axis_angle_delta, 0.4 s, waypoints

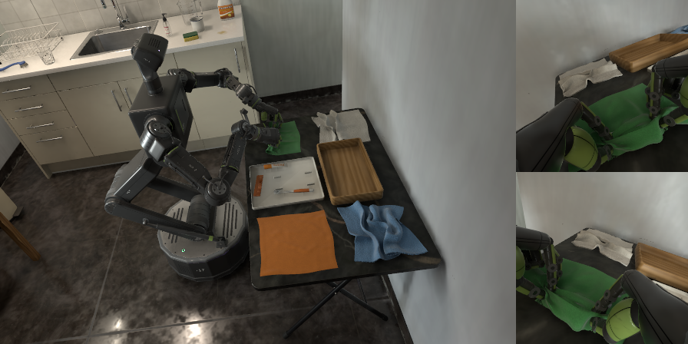R 473 -21 24, 9 38 -92, 99 4 12, 3, tips 16 28 124, 22 42 123, 7 49 126, -10 42 59, -22 40 54. L 474 85 23, 8 -39 -92, -99 5 -11, 9, tips 15 -29 124, 23 -43 123, 7 -63 126, -10 -43 56, -22 -42 51. Base. Camera 547 -1335 1029, -10 74 -66, 99 0 -15

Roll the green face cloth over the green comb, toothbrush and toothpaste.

right position: 0.0 -0.1 -0.6; rotation: -0.63 0.74 -0.24 0.6; gripper: 0.0; thumb: -0.1 0.9 -0.2; index: 0.1 0.2 0.0; middle: -0.2 -0.6 -0.3; ring: 0.0 0.0 0.0; little: 0.0 0.0 0.0
left position: 0.0 0.1 -0.6; rotation: 0.71 0.53 0.47 0.5; gripper: 0.0; thumb: 0.1 -0.9 -0.2; index: -0.1 0.2 -0.1; middle: -0.1 0.8 -0.3; ring: 0.0 0.0 0.0; little: 0.0 0.0 0.1
base: 0.0 0.0 0.0
